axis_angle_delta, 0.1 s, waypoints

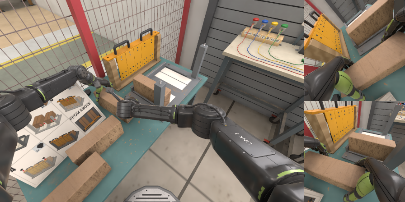R 540 150 95, 20 49 -85, 82 -56 -13, 93, tips 15 -7 124, 21 101 126, 4 101 125, -13 101 122, -27 98 106. L 632 277 101, -10 9 -99, -82 56 13, 93, tips 15 8 124, 21 -101 126, 4 -101 125, -13 -101 122, -27 -98 106. Base. Head 0 50. Camera 102 3 681, 64 0 -77, 0 -100 0

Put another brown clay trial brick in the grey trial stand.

right position: 0.0 0.0 0.0; gripper: 9.0; thumb: 0.0 0.3 0.1; index: 0.0 -0.2 0.0; middle: 0.0 -0.2 0.0; ring: 0.0 -0.2 0.0; little: 0.0 -0.1 0.0
left position: 0.0 0.0 0.1; rotation: 0.32 -0.90 0.31 0.2; gripper: 9.1; thumb: 0.0 -0.3 0.0; index: 0.0 0.3 0.0; middle: 0.0 0.2 0.0; ring: 0.0 0.2 0.0; little: -0.1 0.1 0.0
base: 0.0 0.1 0.0
head: 0.5 -0.2
